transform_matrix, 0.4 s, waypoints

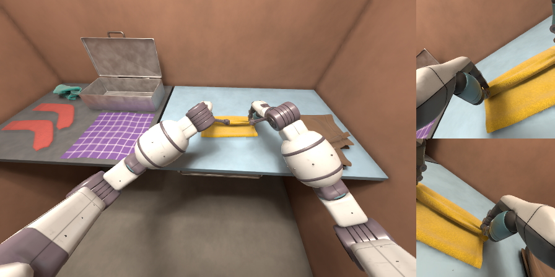R 786 -205 909, 32 2 -95, 94 9 32, 0, tips 22 57 151, 31 67 155, 6 60 151. L 774 39 907, 32 2 -95, -95 -6 -32, 0, tips 23 -53 151, 27 -72 155, 6 -68 153. Base. Head 3 49. Camera 208 4 1406, 66 3 -75, 5 -100 0
right matrix: -0.090 0.944 0.319 0.786 0.996 0.086 0.025 -0.205 -0.004 0.320 -0.948 0.909; gripper: 0.000; thumb: 0.022 0.057 0.151; index: 0.031 0.067 0.155; middle: 0.006 0.060 0.151
left matrix: 0.061 -0.946 0.318 0.774 -0.998 -0.057 0.021 0.039 -0.002 -0.318 -0.948 0.907; gripper: 0.000; thumb: 0.023 -0.053 0.151; index: 0.027 -0.072 0.155; middle: 0.006 -0.068 0.153
base: 0.000 0.000 0.000
head: 0.048 0.851

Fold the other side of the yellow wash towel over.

right matrix: -0.089 0.936 0.341 0.772 0.996 0.085 0.025 -0.207 -0.006 0.342 -0.940 0.891; thumb: 0.026 0.087 0.135; index: 0.028 0.041 0.142; middle: 0.006 0.054 0.148
left matrix: 0.061 -0.938 0.341 0.760 -0.998 -0.057 0.021 0.037 0.000 -0.342 -0.940 0.889; thumb: 0.026 -0.083 0.136; index: 0.029 -0.045 0.143; middle: 0.007 -0.058 0.148
